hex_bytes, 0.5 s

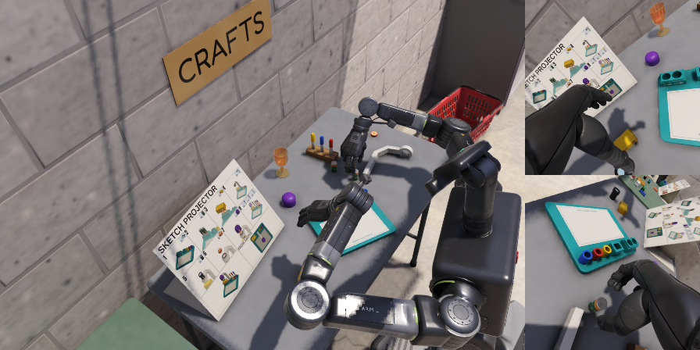R 226 1203 1220, 0 100 0, -58 0 -82, 50, tips 15 14 125, 23 79 125, 6 79 125, -10 40 66, -21 39 60. L 71 1081 848, 0 100 0, 82 0 -57, 96, tips 15 12 123, 21 -106 124, 4 -106 125, -13 -107 122, -28 -104 102. Base. Camera 1277, -7 70 71, 99 10 0

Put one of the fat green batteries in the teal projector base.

7FC81B9777EE7E97E5AA97FF85E80180079B8007FF798800800800800800800800800800800800800800000800800800800800800800800800800800800800800800800800800
